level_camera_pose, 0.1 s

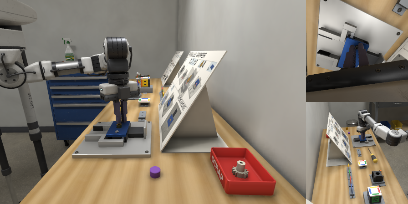R -108 213 536, 0 100 -1, 82 0 58, 9. Base. Camera 1065, 0 28 96, 100 1 0
R473553384500600499582500558009 B500500500

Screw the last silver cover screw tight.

R473553384501600499581500558024
